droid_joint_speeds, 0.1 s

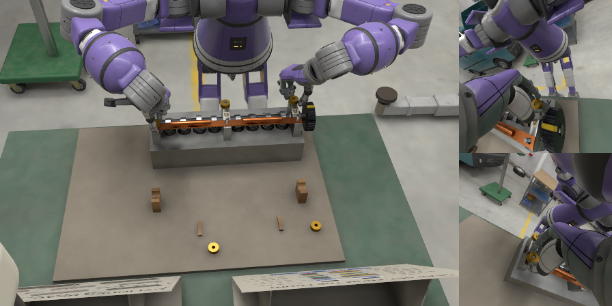R joints 139 47 -113 89 132 -110 -132, 422 -247 158, 1 0 -100, -99 11 -1, 20, tips 15 28 124, 24 64 126, 6 63 125, -10 40 66. L joints 124 50 -89 111 134 -89 -81, 355 126 155, 0 0 -100, 81 59 0, 26, tips 16 -27 124, 25 -68 126, 6 -69 125, -10 -40 62. Torso joints 429. Base. Camera 1261 -134 1001, -65 6 -76, 8 100 1

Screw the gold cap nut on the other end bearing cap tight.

[0.16, 0.54, -0.18, 0.21, 0.34, 0.93, 1.52, 0.94, 0.007, 0.030, -0.009, -0.005, -0.011, -0.011, 0.000, 0.000, 0.000, 0.000, 0.000, -0.011, 0.30, 0.72, -0.34, 0.68, -0.44, 1.20, 1.69, 0.71, 0.000, 0.000, 0.000, 0.000, -0.015, -0.001, 0.000, 0.000, 0.000, 0.000, 0.000, 0.010, 0.010, 0.000, 0.000, 0.00]
